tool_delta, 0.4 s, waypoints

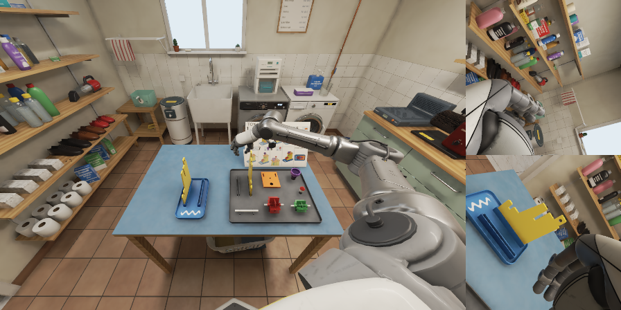R 47 506 607, -2 94 34, -100 0 -8, 26, tips 15 30 134, 25 71 136, 7 72 135, -11 72 131. L -513 110 173, 34 -16 93, 89 -26 -37, 104, tips 9 10 133, 25 -112 135, 6 -113 135, -11 -113 131. Base. Head -26 41. Camera 1579, 0 65 76, 100 0 0

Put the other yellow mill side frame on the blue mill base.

R499445503500500502501t500500500r500500500 L500501500500500500500 B500500500 E501500
